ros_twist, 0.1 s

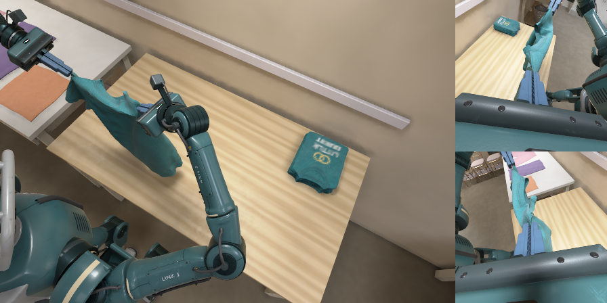R 445 -80 1288, 10 85 -51, 99 -12 0, 3. L 438 194 1284, 13 -86 -50, -99 -16 1, 2. Base. Camera 192 -465 1844, 41 21 -89, 51 -86 3

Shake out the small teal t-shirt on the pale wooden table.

right_twist: {linear: {x: -0.048, y: -0.001, z: 0.164}, angular: {x: 0.00, y: 0.00, z: 0.00}}
right_gripper: {position: 0.003}
left_twist: {linear: {x: -0.045, y: 0.006, z: 0.164}, angular: {x: 0.00, y: 0.00, z: -0.04}}
left_gripper: {position: 0.002}
cmd_vel: {linear: {x: 0.000, y: 0.000}, angular: {z: 0.00}}
